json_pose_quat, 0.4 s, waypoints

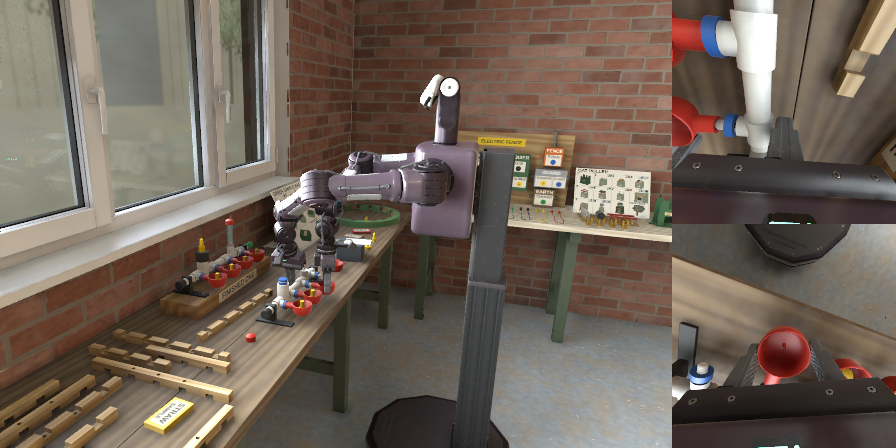R 416 75 52, 0 0 -100, -41 91 0, 60. L 547 76 46, 0 -26 -97, 100 -1 0, 0. Base. Camera -70 1509 692, 29 -92 -27, -95 -31 2
{"right": {"position": [0.416, 0.075, 0.052], "rotation": [0.000, 0.209, -0.978, -0.001], "gripper": 0.060}, "left": {"position": [0.547, 0.076, 0.046], "rotation": [0.092, 0.706, 0.696, -0.092], "gripper": 0.000}, "base": [0.000, 0.000, 0.000]}

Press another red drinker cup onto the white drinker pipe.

{"right": {"position": [0.429, 0.075, 0.052], "rotation": [-0.001, 0.209, -0.978, -0.001], "gripper": 0.050}, "left": {"position": [0.545, 0.075, 0.046], "rotation": [0.093, 0.704, 0.699, -0.090]}}
